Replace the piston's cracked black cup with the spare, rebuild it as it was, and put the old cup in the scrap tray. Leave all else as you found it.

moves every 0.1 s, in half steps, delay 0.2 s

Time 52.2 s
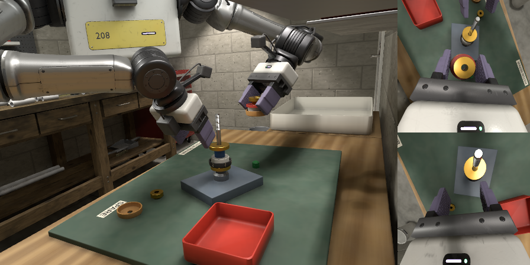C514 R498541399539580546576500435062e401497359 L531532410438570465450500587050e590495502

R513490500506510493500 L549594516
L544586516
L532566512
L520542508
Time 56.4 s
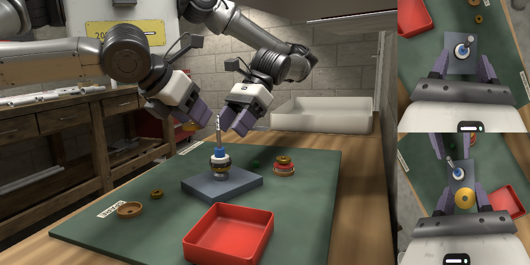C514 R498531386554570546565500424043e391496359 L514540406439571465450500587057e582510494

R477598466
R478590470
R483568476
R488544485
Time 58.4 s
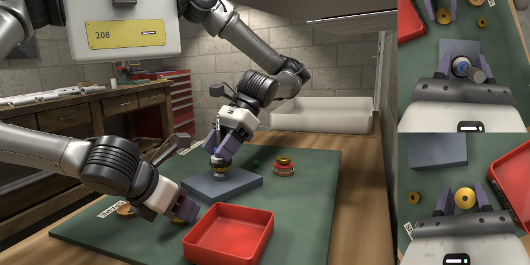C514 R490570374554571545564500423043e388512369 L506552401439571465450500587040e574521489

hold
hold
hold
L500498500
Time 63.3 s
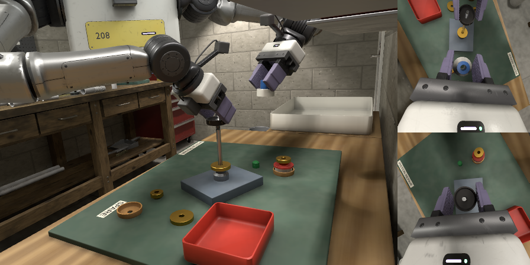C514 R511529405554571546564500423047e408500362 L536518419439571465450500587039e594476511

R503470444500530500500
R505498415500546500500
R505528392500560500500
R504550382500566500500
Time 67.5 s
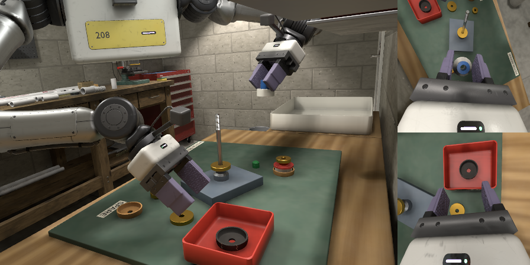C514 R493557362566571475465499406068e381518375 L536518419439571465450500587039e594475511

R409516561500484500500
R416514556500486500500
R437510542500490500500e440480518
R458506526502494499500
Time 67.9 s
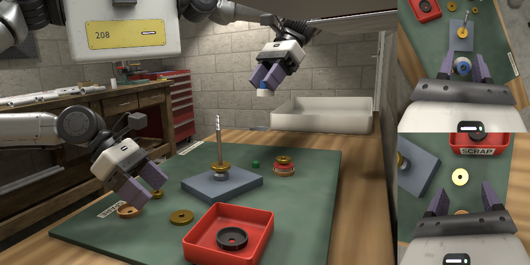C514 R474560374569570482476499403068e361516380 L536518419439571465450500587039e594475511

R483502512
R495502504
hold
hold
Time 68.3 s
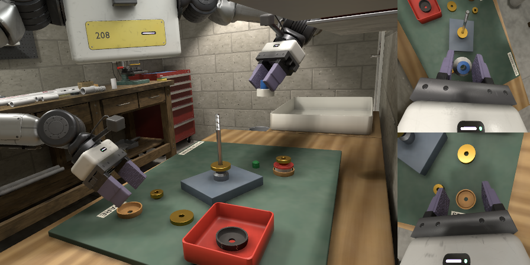C514 R464561381570570486481500402068e351513383 L536518419439571465450500587039e594476511

R500510500500496500500
R500520500500492500500
R499530503500490500500
R499534503500490500489
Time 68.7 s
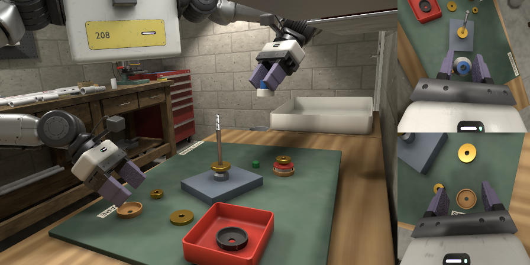C514 R464563381570570488482500402068e352513383 L536518419439571465450500587039e594476511

R499532503
R500522500500498500476
R500512500
hold
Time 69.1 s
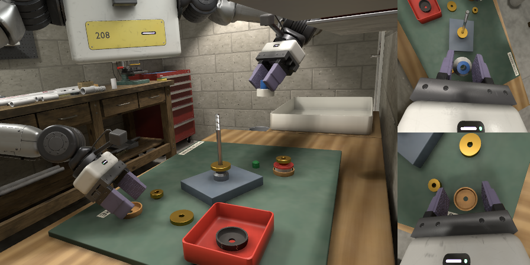C514 R464569381571570491488500401064e353514383 L536518419439571465450500587039e594476511

R500500500
R500498500
R500488500
R500472500
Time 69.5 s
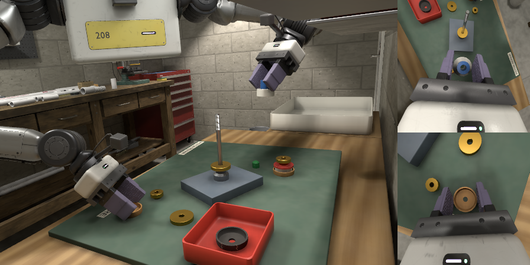C514 R464570381571570491488500401048e353514383 L536518419439571465450500587039e594476511

R503444501498498501500
R510420505498492501500e501462468
R531404514500480500500e523450447
R551402524502464499500
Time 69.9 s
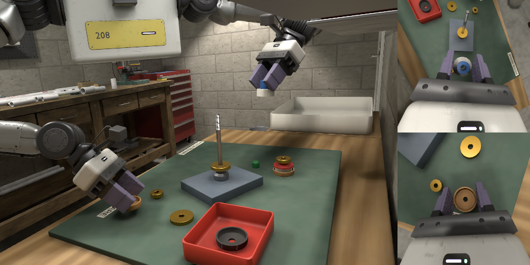C514 R464564382570570491488500401047e352512382 L536518419439571465450500587039e594476511

R571404536502450499500
R584408544500440500500
R587410547500436500500
R590412548500436500500
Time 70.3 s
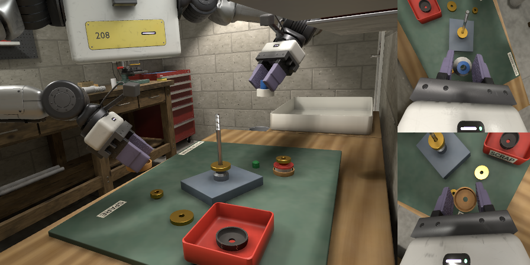C514 R473544386571570508511500401047e361501369 L536518419439571465450500587039e594476511

R595422550500442500500
R601440550500452500500e637458473
R599466549502470499500e624480491
R588488542502484499500
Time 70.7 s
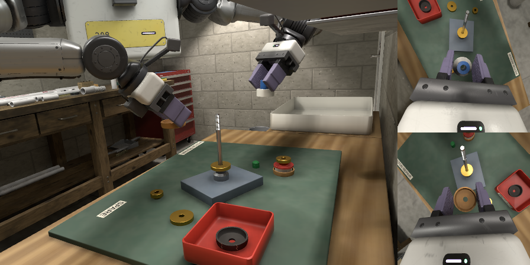C514 R492527396560571536552499415047e386487356 L536518419439571465450500587039e594476511

R562500531
R538502518
R517502506
hold
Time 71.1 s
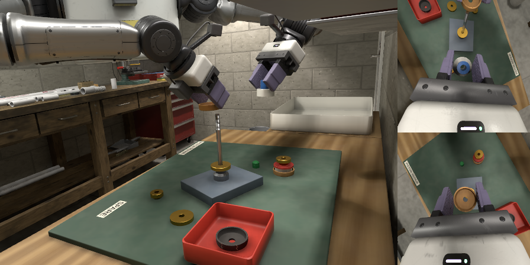C514 R509523405554570546565500424047e407485356 L536518419439571465450500587039e594476511

hold
hold
R500510500
R500520500
R500528500
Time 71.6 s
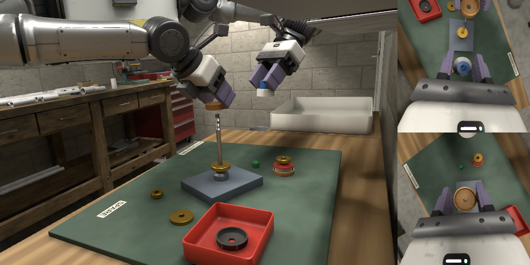C514 R512523406554570546564500423047e410485356 L536518419439571465450500587039e594476511

R500534500
R500554500
R500574500
R500588500
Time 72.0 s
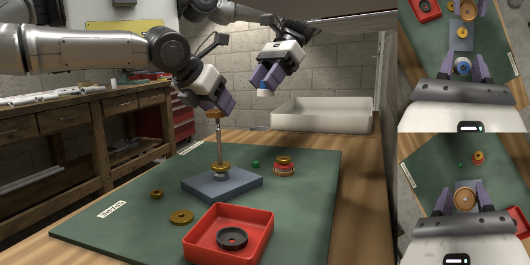C514 R512528406554570546564500423047e410488357 L536518419439571465450500587039e594476511

R500592500
R500582500
R499568498e504528516
R499544498e503516509
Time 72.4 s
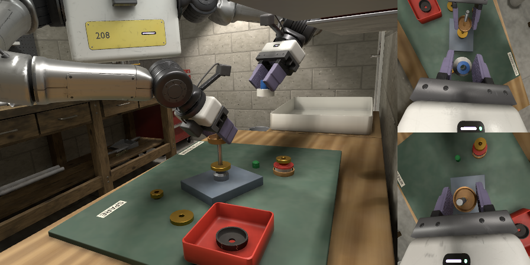C514 R512547406554570546564500424047e409500362 L536518419439571465450500587039e594476511

R500524500498500501515
R500510500
hold
hold
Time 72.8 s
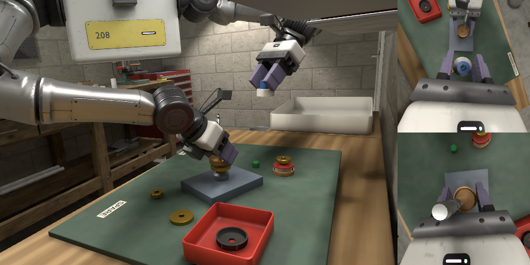C514 R512555406554571546564500423047e410503364 L536518419439571465450500587039e594476511

hold
hold
R497498499 L497500499
R490494491 L490500495
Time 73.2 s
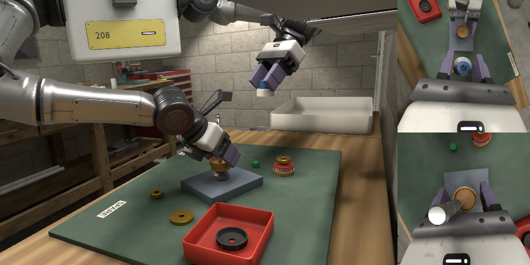C514 R512556406554571545564500424062e410503364 L536518419439571465450500587039e594476511

R475490479 L476502487
R453484460 L454504472
R436480442500500500496 L432506461
R431488423 L418506451
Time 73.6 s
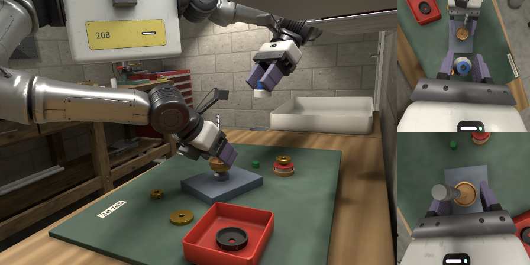C514 R508554403554571545564500423062e408502363 L533519417439571465450500587039e593479509

R439504414 L416506450
R451522412 L418504451
R458532415 L424504455
R472528436 L443504467
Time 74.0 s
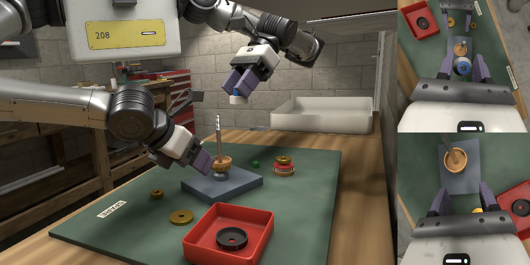C514 R495553387554571545564500424058e393499360 L517520407439571465450500587039e588500495

R482518457 L465502481
R493508481 L485500493
hold
hold
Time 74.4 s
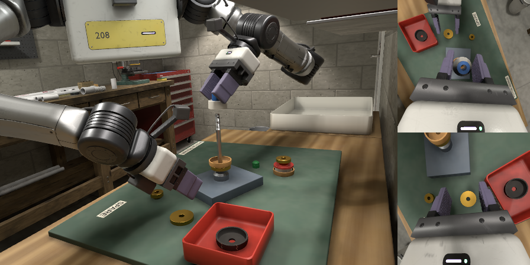C514 R490558375554571546565500424058e387500362 L506521401439571465450500587039e582511481

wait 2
R500504500 L500510500
R502508499 L499520498
R500516500 L498528501
R500522500 L500532500
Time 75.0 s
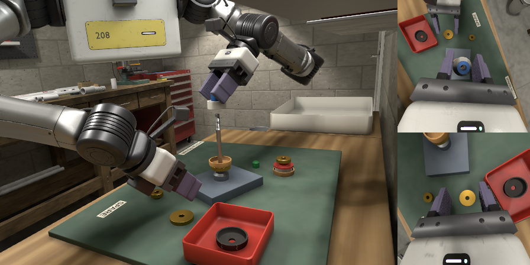C514 R490558375554571545564500424058e387501362 L506521401439571465450500587039e581512480

R500530500 L500552500
R500532500 L500572500
R500530500 L500586500
R500526500 L501588502
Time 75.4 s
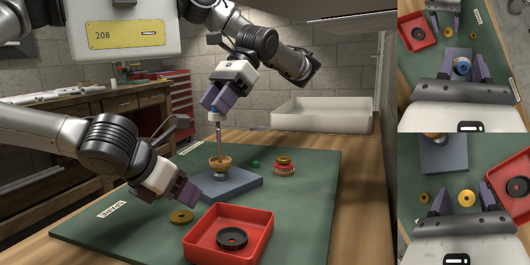C514 R490562375554571545564500423058e388503363 L506529401439571465450500587039e580514483

R500520500 L500580500
R499516498500500500493 L500566500
R500512500 L500542500
R500510500 L500524500
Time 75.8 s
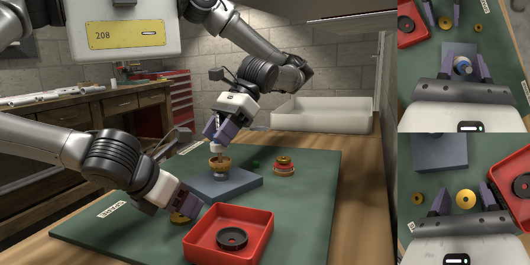C514 R490568375554571545564500424058e389506365 L506546401438571465450500587038e576519488

hold
hold
hold
R500500500500500500486 L500500500500500500514
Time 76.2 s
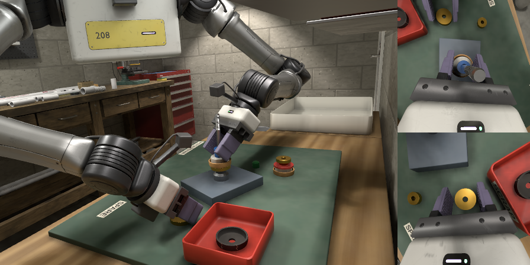C514 R490570375554571545564500424051e390507365 L506552401438571465450500587038e574521489

hold
hold
hold
hold
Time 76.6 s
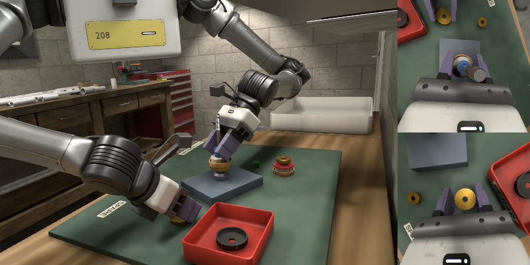C514 R490570375554571545564500424043e390507365 L506552401438571465450500587046e575521489

hold
R500494500 L505498502
R500482500 L514494508
R502458499 L532488518
R503430501 L553482529
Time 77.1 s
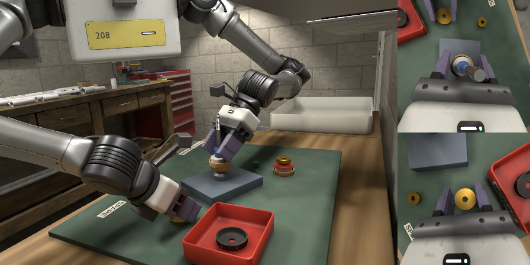C514 R490569375554571545564500423043e389506365 L506552402438571465450500587052e575520490

R507410508e490446472 L573482537500498500500
R516402520 L585490539500494500500
R522402530 L591504535500490500515
R527406539 L593522528500486500500
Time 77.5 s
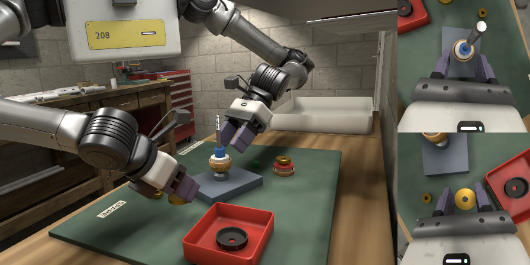C514 R491554376554571545564499423043e388497360 L518549408439571464449500586052e583508499

R531410544 L590530520500484500500
R534412547 L585534518500482500500
R538418552 L569528515500486500500
R544432563 L546520511500490500500
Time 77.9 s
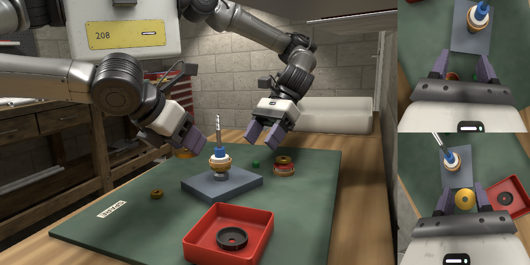C514 R496537383554571545564500423043e390490357 L535552413442570459442500582062e587499507

R549454569 L525510506
R551476575e568486501 L511504502
R545494565e563492505 L504500501502498499500
R532502546 L500500500
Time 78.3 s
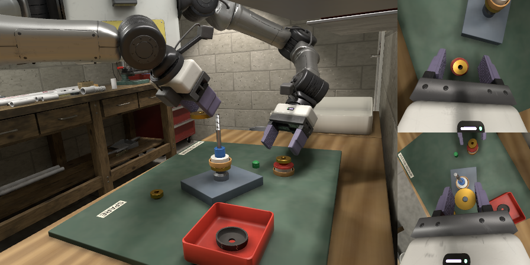C514 R504524395554571545564500424043e400483355 L546556415445570455436500577067e588495511

R517502524
hold
R501500502
hold
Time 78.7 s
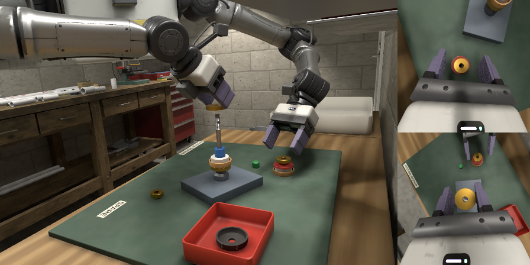C514 R512523406554571546564500424043e411482356 L546557415446571455435499576067e588495511

hold
R500508500 L500506500
R500518500 L500512500
R500528500 L500524500
R500534500 L500532500
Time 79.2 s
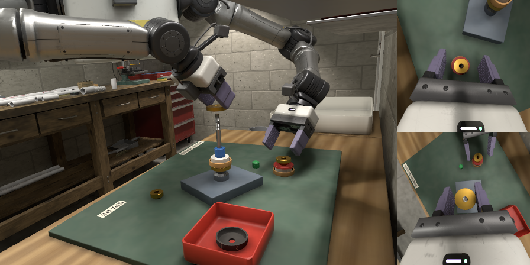C514 R512525406554571546564500424043e410483356 L546558415446571455435499576067e588495511

R500554500 L499540498
R500570500 L497540499
R500574500 L500534500
R499564498 L501526502500500500489
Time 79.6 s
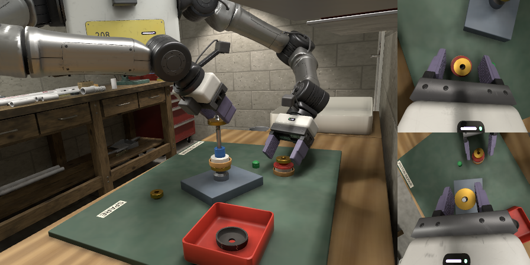C514 R512533406554571546565500424043e410487357 L546564415446571455435499576067e586499510

R500544500 L500518500
R500524500500500500514 L500514500500500500476
R500508500
hold
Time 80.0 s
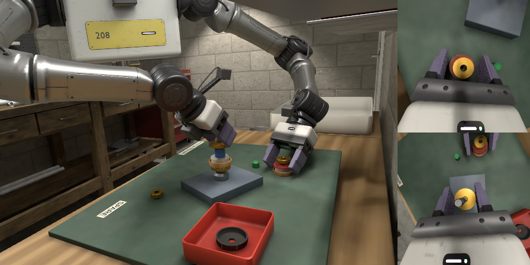C514 R512545406554571546565500424043e410495360 L546569415446571455436499576058e584503510

hold
R497500499 L500498500
R490496491 L500488500
R479492482 L499470498500500500504
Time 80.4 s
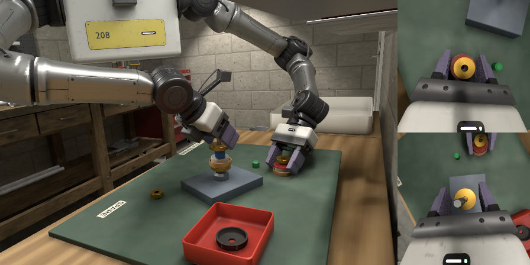C514 R512545406554571546565500424057e410496360 L546570415446571455435499576050e584503510

R460484466 L497440497
R443480455498498501500e440472481 L492416496500502500500
R437486455496492506500 L478404493500506500500
R439498467491482512489 L463400486498510501500
